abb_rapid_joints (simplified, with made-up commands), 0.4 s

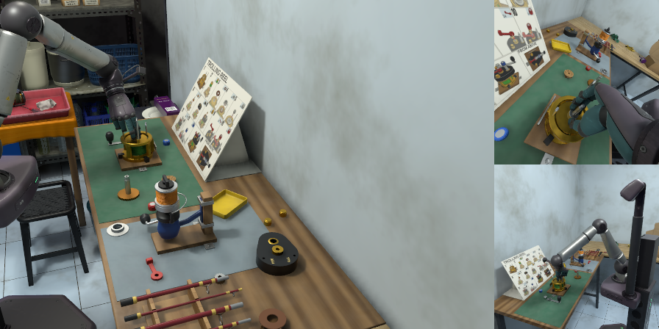R joints -50 32 8 93 -40 79 149, 414 299 92, 19 4 -98, 32 -95 2, 13, tips 15 31 124, 24 60 126, 6 58 124, -10 43 56, -22 42 51. Torso joints 575. Base. Camera 689 -1187 794, 6 88 -48, 100 -5 3
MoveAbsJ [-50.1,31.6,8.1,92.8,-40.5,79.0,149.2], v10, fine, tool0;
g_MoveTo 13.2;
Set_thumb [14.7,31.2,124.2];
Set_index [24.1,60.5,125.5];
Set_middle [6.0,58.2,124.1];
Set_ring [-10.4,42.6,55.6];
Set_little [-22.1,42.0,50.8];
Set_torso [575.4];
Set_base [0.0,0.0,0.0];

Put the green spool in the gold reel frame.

MoveAbsJ [-50.1,31.7,8.1,92.9,-40.5,79.0,149.2], v10, fine, tool0;
g_MoveTo 23.3;
Set_thumb [14.8,27.1,124.3];
Set_index [23.3,65.4,125.6];
Set_middle [6.0,63.0,124.1];
Set_ring [-10.7,42.8,55.1];
Set_little [-21.5,41.2,51.1];
